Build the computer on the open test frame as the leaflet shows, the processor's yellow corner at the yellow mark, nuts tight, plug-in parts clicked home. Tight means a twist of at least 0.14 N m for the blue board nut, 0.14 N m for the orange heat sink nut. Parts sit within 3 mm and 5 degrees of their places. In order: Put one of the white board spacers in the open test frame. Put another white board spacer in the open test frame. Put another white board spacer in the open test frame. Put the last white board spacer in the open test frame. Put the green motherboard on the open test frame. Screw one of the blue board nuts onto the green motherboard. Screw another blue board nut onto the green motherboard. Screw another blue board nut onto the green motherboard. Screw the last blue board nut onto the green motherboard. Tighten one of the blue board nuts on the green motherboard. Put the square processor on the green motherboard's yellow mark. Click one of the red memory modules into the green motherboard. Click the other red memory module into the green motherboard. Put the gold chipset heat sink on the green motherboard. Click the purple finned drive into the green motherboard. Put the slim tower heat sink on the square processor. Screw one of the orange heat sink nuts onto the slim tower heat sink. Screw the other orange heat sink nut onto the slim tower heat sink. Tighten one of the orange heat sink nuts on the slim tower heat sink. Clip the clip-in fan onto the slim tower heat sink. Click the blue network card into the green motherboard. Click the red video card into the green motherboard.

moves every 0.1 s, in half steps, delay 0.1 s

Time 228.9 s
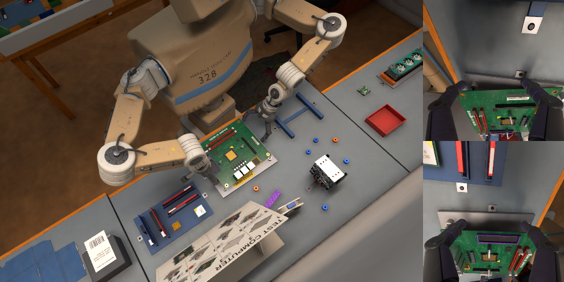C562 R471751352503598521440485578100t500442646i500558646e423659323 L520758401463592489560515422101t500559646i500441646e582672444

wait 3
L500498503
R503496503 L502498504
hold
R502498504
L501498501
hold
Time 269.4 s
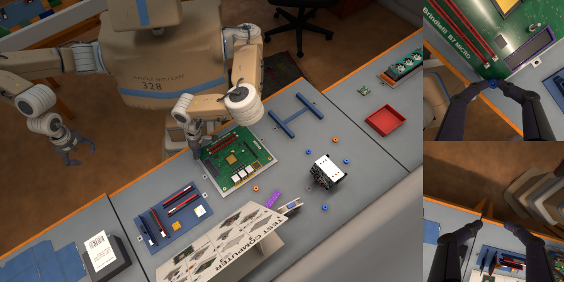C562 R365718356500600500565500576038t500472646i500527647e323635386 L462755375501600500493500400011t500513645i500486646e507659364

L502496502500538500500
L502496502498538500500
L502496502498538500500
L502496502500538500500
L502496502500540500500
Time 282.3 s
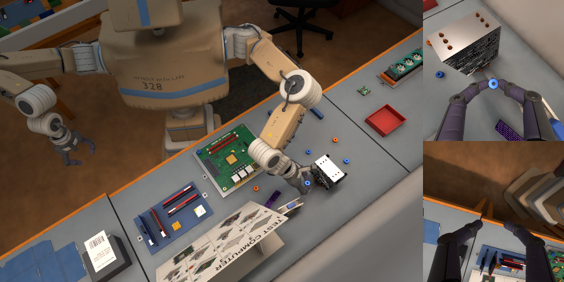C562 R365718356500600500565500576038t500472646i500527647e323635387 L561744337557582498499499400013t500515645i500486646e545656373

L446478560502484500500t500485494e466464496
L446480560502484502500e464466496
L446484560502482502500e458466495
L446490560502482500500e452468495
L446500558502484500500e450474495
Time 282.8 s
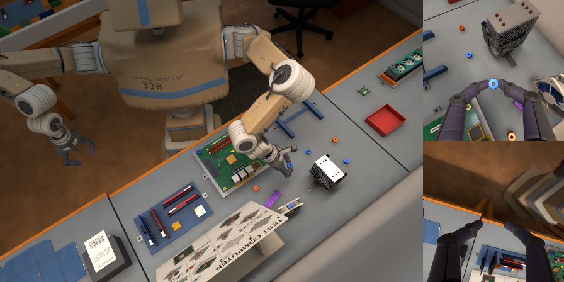C562 R365718356500600500565500576038t500472646i500527647e323635386 L547740352556582506513499401013t500515645i500486646e536646372

L450514555502484502500e451492491
L459530547502484502500e463514485
L469544538502484500500e473534480
L480546525500486500500t500487494i500520491e483538483
L491538511500490502500t500492497i500512495
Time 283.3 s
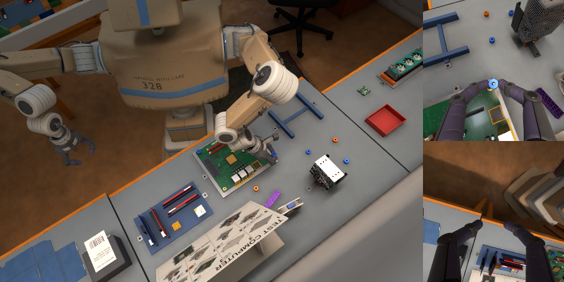C562 R365718356500600500565500576038t500472646i500527647e323635386 L535745365555582515527499404013t500515645i500486646e526646369

L498522506t500494498i500510497
hold
hold
Li500511496
hold
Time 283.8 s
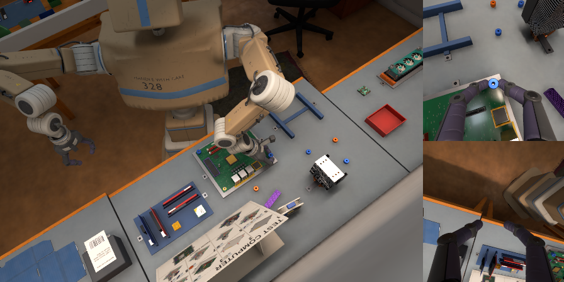C562 R365718356500600500565500576038t500472646i500527647e323636387 L533751367554583517531500405014t500516645i500485647e525650367

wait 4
L502502502500498500500
L502506502
L500508502
L500506502
L502506502
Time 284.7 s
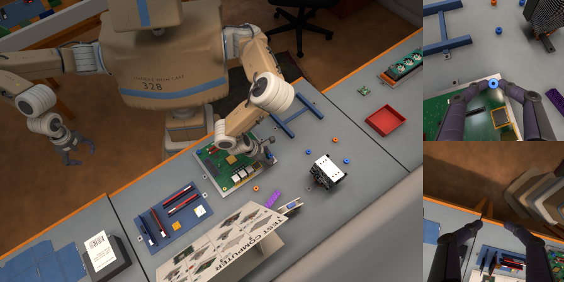C562 R365718356500600500565500576038t500472646i500527647e323636387 L533752367554583518532500405014t500516645i500485647e524651367

L502504502
L502506502
L500508502t500492497i500514494
L502496502t500490496i500517493
hold
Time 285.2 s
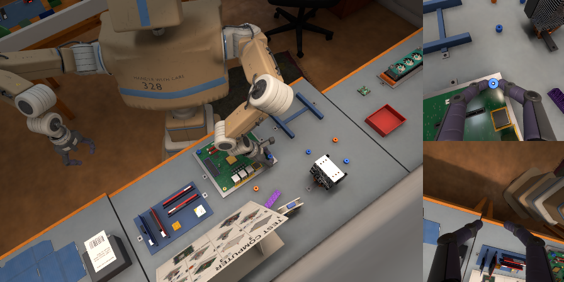C562 R365718356500600500565500576038t500472646i500527647e323636387 L533754367554583518532500405014t500515645i500485646e524653367

hold
Li500516493
hold
Lt500494498i500511496
L502500502
L502502502
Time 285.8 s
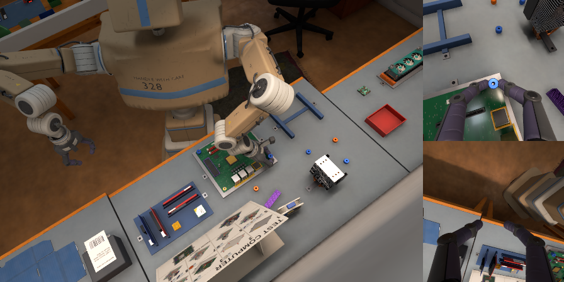C562 R365718356500600500565500576038t500472646i500527647e323636387 L533753367554583518532500405014t500515645i500485646e524652367

L502502502
L502502502t500493497i500512495
L502502502t500494498i500511496
hold
L502500502
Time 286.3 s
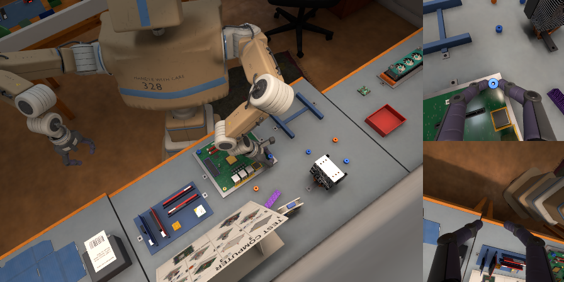C562 R365718356500600500565500576038t500472646i500527647e323636387 L533754367553583518532500405014t500515645i500485646e524653367

L502502502
hold
L502502500
L502502500
Lt500493498i500513495
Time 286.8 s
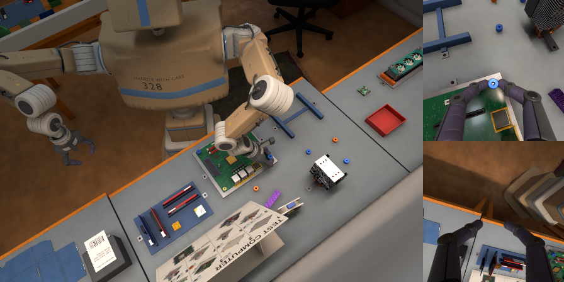C562 R365718356500600500565500576038t500472646i500527647e323636387 L533755367553583518532500405014t500515645i500485647e524653366

L502502500t500492497i500516493
Lt500490496i500519492
Lt500489495i500521490
Lt500487494i500523489
L502502502t500486494i500525488
hold
L500504502
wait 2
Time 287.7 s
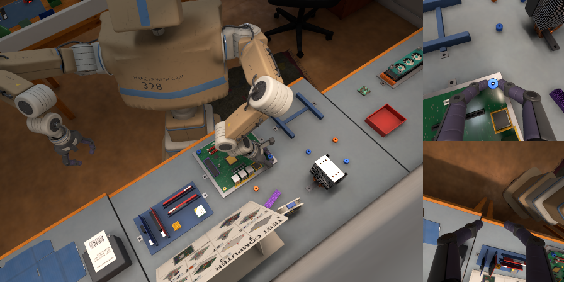C562 R365718356500600500565500576038t500472646i500527647e323636386 L533755367554582518532500405013t500514645i500485646e524654366

L502502502
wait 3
L502500502
L500498502
L502498502
hold
L502496500
hold
L504500500t500491496i500518493
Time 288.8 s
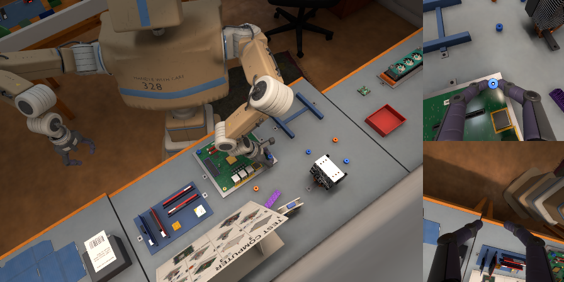C562 R365718356500600500565500576038t500472646i500527647e323636387 L533755367553583518532500405013t500514645i500485646e524654366

Lt500489495i500520491
L502502502t500487495i500523490
L500504502t500486494i500525488
hold
L502504502
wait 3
L502502502
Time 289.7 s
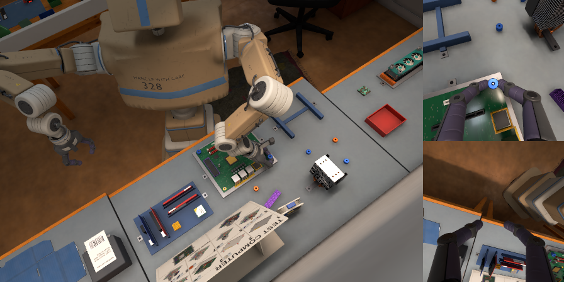C562 R365718356500600500565500576038t500472646i500527647e323636386 L533755367554582518532500405013t500514645i500485646e524654366

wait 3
L502502502500500500500
hold
L502502500
L502500500
L500498500
hold
L502500502
L502502502
hold
L502504502
L500504502
L498500502
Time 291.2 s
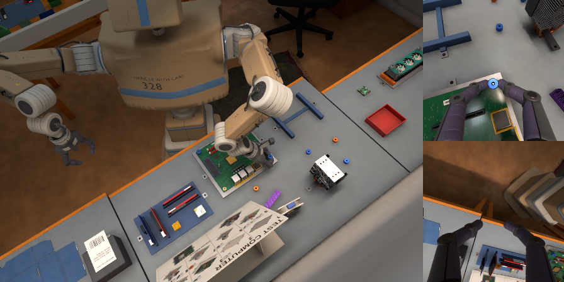C562 R365718356500600500565500576038t500472646i500527647e323636387 L533755367554582518532500405013t500514645i500485646e524654366

L502500502
hold
L502502502
hold
L502504502
L500502502
L500500504
L502500504
hold
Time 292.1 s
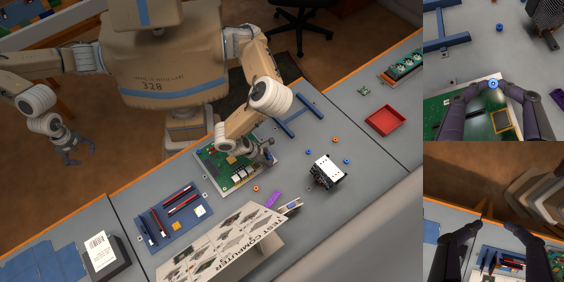C562 R365718356500600500565500576038t500472646i500527647e323636386 L533755367554582518532500405013t500515645i500486646e524654366

L502502502
hold
L502504502
L502502504
L504500504
hold
L502502502
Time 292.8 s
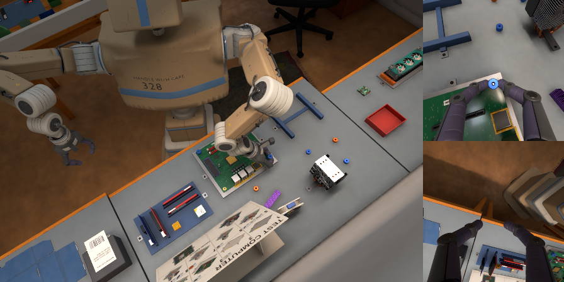C562 R365718356500600500565500576038t500472646i500527647e323636386 L533755367554582518532500405013t500515645i500486646e524654366

Lt500485493i500523489
hold
L502504502
L504502504
L504500502
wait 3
L502502502
L502504502
L504502500
L504500500
L504500502
hold
L502502502
hold
L502504502
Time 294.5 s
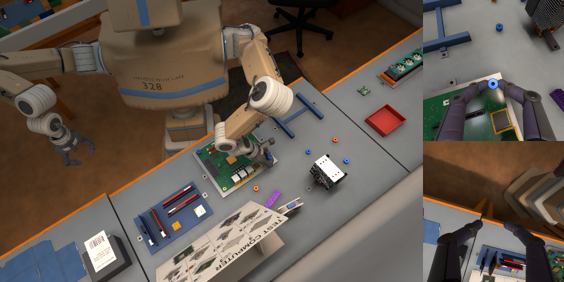C562 R365718356500600500565500576038t500472646i500527647e323636386 L533755367554582518532500405013t500514645i500485646e524654366

L504502500
L502500498
L502500500
hold
L500502502
hold
L502504502
L500502500
L500500498
L500500500
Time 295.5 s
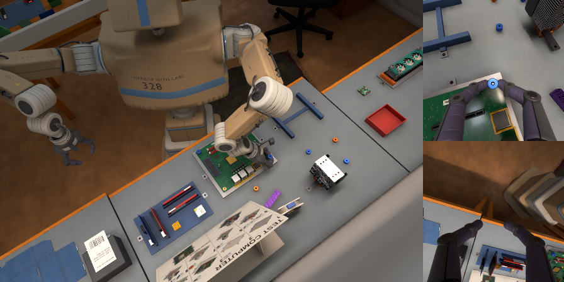C562 R365718356500600500565500576038t500472646i500527647e323636386 L533755367554582518532500405013t500514645i500485646e524655366

L500502502
hold
L502502502
hold
L498500500
L496498500
L498500498
L496498500
